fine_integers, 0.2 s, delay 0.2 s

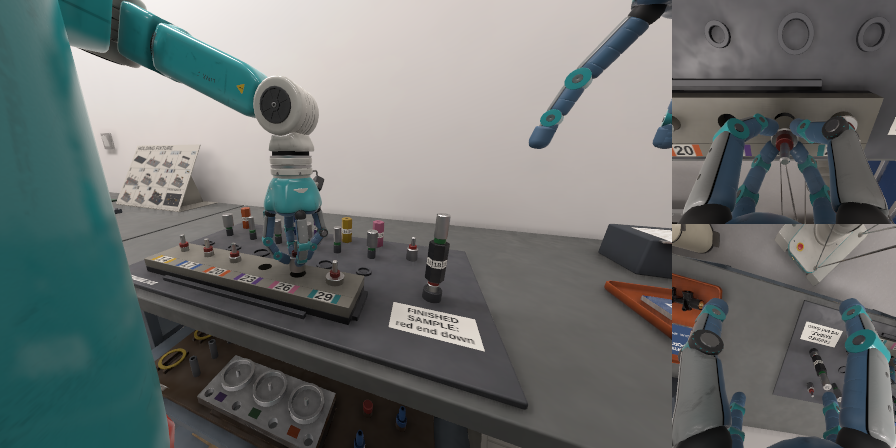R 417 45 1094, 0 0 -100, 0 100 0, 126, tips 0 -73 123, 72 0 123, 0 72 123, -72 0 123. L 301 367 921, -1 -1 -100, 96 -27 -1, 19, tips 0 17 122, 16 0 121, 0 -16 121, -17 0 122. Base. Head 50 18. Camera 137 72 1079, 61 73 -30, 77 -64 0
41672,4517,109413,-2,-31400,-7,12610,0,-7256,12322,7238,0,12328,0,7239,12327,-7238,0,12328,30088,36715,92054,24967,19025,-207,1945,0,1726,12154,1638,0,12147,0,-1558,12147,-1656,0,12158,0,0,0,8725,3057

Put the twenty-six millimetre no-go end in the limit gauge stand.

41652,4509,109422,-2,-31407,-10,12610,0,-7253,12323,7235,0,12329,0,7235,12329,-7235,0,12329,30066,36691,91254,24976,19016,-201,452,0,-59,11131,-917,0,10489,0,1041,10430,947,0,10455,4,0,0,8718,3060
